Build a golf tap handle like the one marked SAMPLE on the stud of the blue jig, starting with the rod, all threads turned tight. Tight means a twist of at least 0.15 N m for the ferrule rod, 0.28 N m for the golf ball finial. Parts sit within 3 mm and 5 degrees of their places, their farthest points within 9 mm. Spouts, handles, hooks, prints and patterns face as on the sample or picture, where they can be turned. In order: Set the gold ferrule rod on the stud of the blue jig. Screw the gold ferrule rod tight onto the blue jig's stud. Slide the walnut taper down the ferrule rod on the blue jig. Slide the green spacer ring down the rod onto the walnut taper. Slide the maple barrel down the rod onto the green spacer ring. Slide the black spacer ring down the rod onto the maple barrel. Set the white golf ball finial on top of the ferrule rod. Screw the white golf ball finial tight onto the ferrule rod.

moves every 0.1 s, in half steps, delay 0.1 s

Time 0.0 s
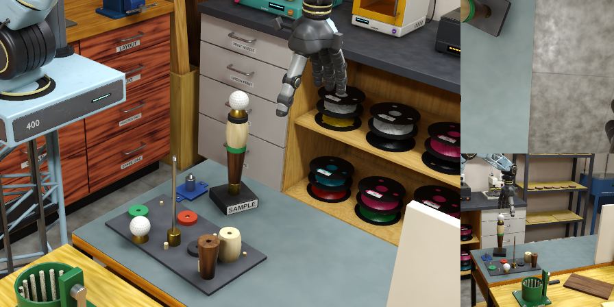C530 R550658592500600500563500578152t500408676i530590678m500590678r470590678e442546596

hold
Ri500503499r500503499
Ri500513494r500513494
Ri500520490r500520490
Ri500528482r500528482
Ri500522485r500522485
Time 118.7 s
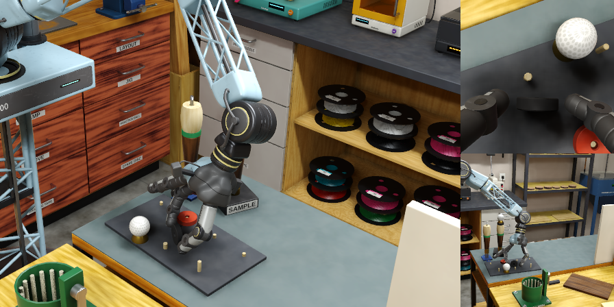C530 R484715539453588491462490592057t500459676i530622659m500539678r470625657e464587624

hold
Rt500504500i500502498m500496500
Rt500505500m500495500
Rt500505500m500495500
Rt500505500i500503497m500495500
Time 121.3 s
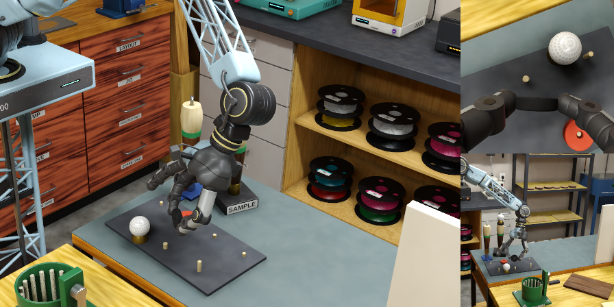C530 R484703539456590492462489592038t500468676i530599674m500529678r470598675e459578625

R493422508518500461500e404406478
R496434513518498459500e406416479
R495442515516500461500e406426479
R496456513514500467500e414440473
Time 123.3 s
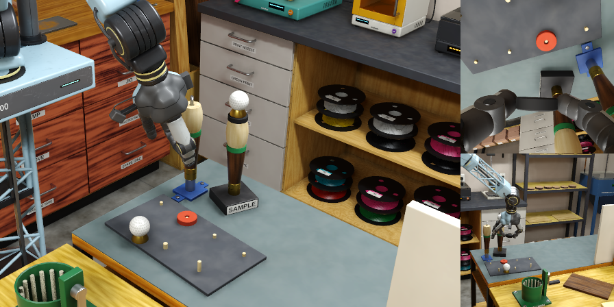C530 R484671550529594520455495589038t500468676i530595676m500529678r470595676e389540595

R499488510506502485500e443506467
R499488512506502485500e444508465
R497488512508500488500e444510465
R499488510506500485500e444512463
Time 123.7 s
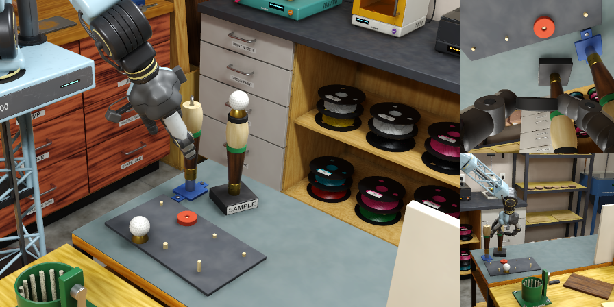C530 R484669552538590523456496590038t500468676i530595676m500529678r470595676e378541589

R499490512506500485500e442514462
R497488516507500483500e437518459
R499486516509500484500e430524454
R499486518509500482500e425530451
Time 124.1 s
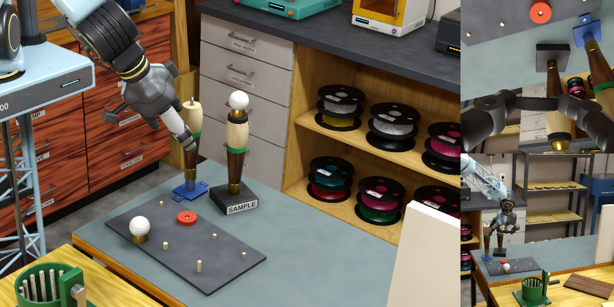C530 R484666555547584527455496589038t500468676i530595676m500529678r470595676e366544582

R498484520508500479500e423534450
R497484524509502476500e414544446
R499482531512502472500e403560434
R498480537513502470500e395578425
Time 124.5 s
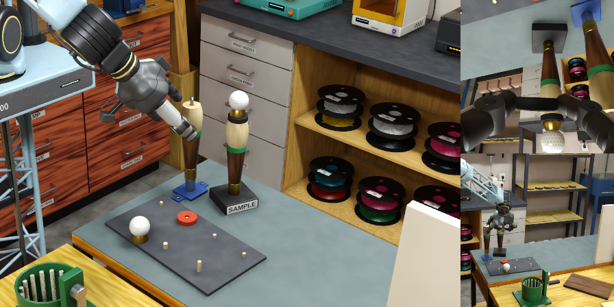C530 R484663559558576531456498590038t500468676i530595676m500529678r470595676e351550573

R498478543513500469500e395588425
R498478549513500469500e404596428
R500480556513502470500e414602431
R501482569511502476500e429602437
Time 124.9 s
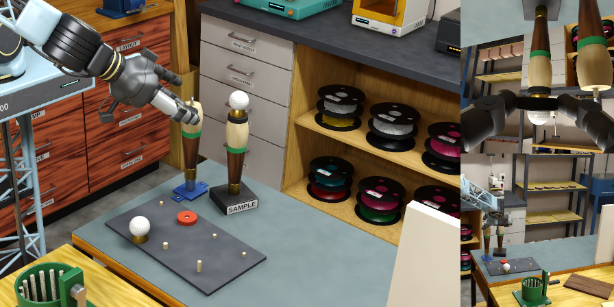C530 R484658568572559536456499590038t500468676i530595676m500529678r470595676e331565560

R501486582509500482500e449592446
R503496582505500489500e476562462
R503506570e496532478
R501510552
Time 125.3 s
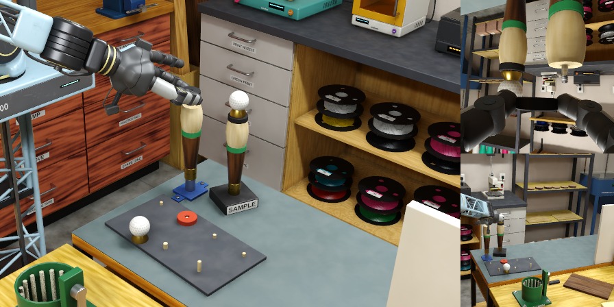C530 R484655583580547538458500591038t500468676i530595676m500529678r470595676e321582550

R501510534
R500506515
hold
hold
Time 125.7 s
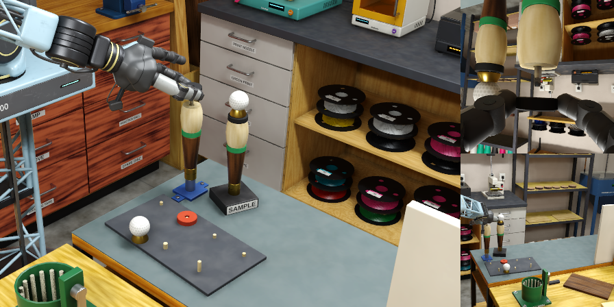C530 R484657590580547538458500591038t500468676i530595676m500529678r470595676e322583549

R500500500
hold
R500502500
R502508501
R502510501e500520485
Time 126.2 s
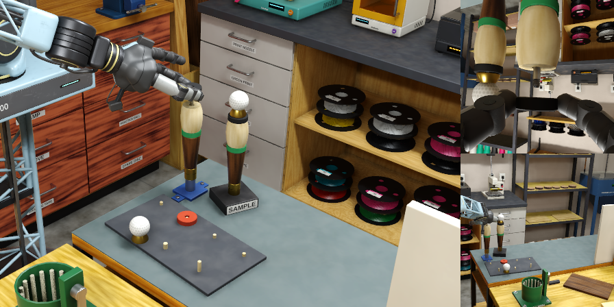C530 R484657590580547538457500590038t500468676i530595676m500529678r470595676e322583549

R502512501e500524485
R501510498e499518489
R500512500e502512492
R500510500e500510492
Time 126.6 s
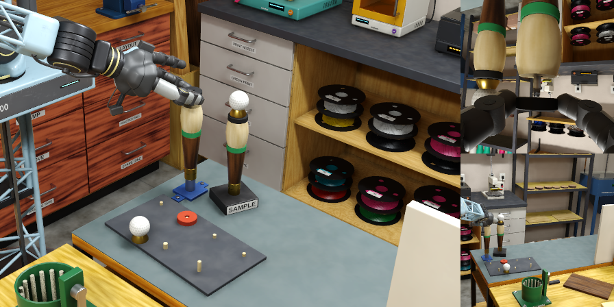C530 R485659590580547538457500590038t500468676i530595676m500529678r470595676e322587546

R498512499e502510492
R500510500e502510494
R500512500e504508495
R500512500e503506497
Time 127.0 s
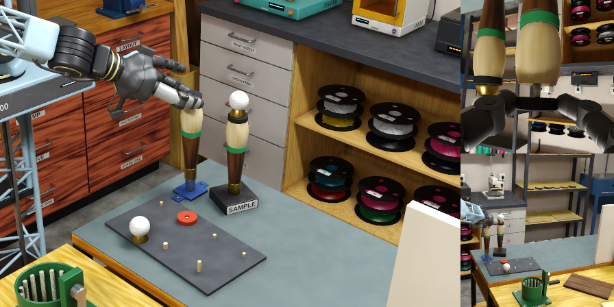C530 R485662590580547538457500590038t500468676i530595676m500529678r470595676e322589545

R500510500e503504497
R499510502e503506497
R500510500e504504495
R500510500e503504497
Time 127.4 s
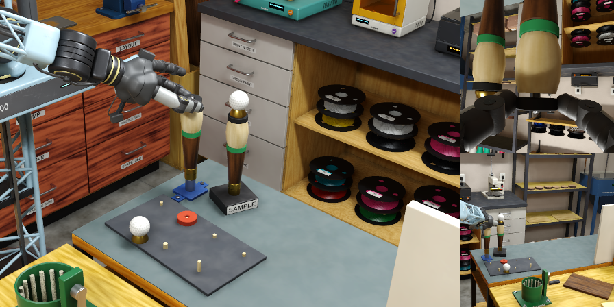C530 R485664590580547538457500590038t500468676i530595676m500529678r470595676e323590544

Re502502499
hold
hold
hold
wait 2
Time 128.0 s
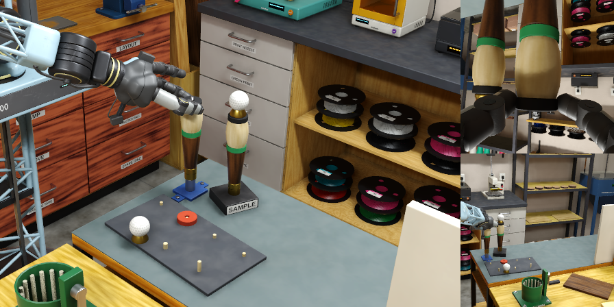C530 R485665590580547538457500590038t500468676i530595676m500529678r470595676e323591543

hold
Rt500513496m500483495
Rt500509497m500488497
Rt500503499m500496499
Rt500499500m500499500
Rm500501500
R498498499t500499500
R485492494499502504500t500499500m500501500
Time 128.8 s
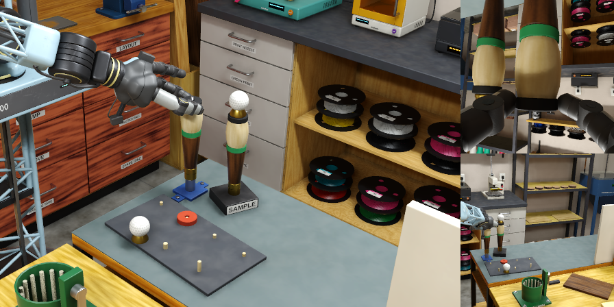C530 R485665590580547538457500590041t500466676i530595676m500531678r470595676e323591543

R470486483497506510500t500496500m500503500
R455482470492512519500t500493500i500511494m500507500r500511494
R449484460488516526500t500490500i500517491m500510500r500519489e474396588
R453492455487518530500t500489500i500517491m500511500r500520488e491392595
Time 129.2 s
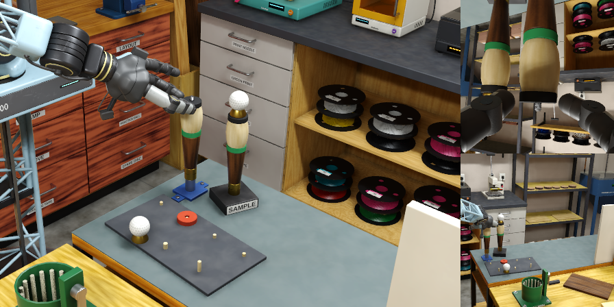C530 R479663587578553533461499592047t500463676i530596675m500534678r470597675e319582551

R458502450488520534500t500492500i500515490r500518488e510398593
R465512448489522536500i500514490r500511492e537400588
R472520448490524541500i500511491r500508493e558408580
R478528446492526541500i500507494r500505496e578418569
